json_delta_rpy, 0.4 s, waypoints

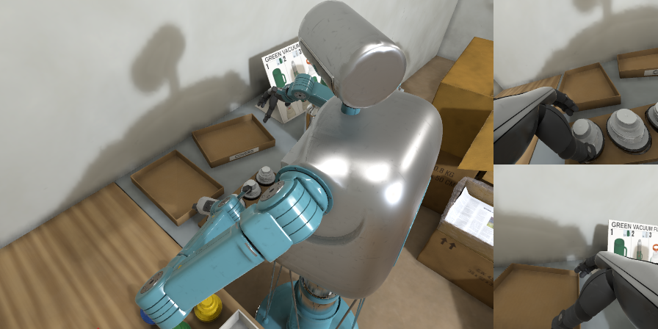R 452 -338 1015, 37 34 -86, 67 -74 0, 89, tips 15 -5 124, 21 99 125, 4 99 125. L 357 98 917, 10 -39 -92, -98 -18 -3, 69, tips 15 -5 124, 21 -88 125, 4 -90 125. Base. Camera -115 601 1796, 41 -59 -70, -83 -56 -1

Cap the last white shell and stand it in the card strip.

{"right": {"position": {"x": 0.0, "y": 0.4, "z": 0.2}, "grip": 0.93, "thumb": {"thumb_x": 0.2, "thumb_y": 0.0, "thumb_z": 0.0}, "index": {"index_x": -0.1, "index_y": 0.0, "index_z": 0.0}, "middle": {"middle_x": 0.1, "middle_y": 0.2, "middle_z": 0.0}}, "left": {"position": {"x": 14.5, "y": 48.8, "z": 53.3}, "rotation": {"roll": 0.0, "pitch": 0.1, "yaw": 0.0}, "grip": 0.69, "thumb": {"thumb_x": -0.2, "thumb_y": -0.3, "thumb_z": -0.1}, "index": {"index_x": 0.1, "index_y": 1.3, "index_z": 0.0}, "middle": {"middle_x": 0.0, "middle_y": 2.1, "middle_z": 0.2}}, "base": {"forward": 0.0, "left": -0.1, "turn_left": 0.0}}
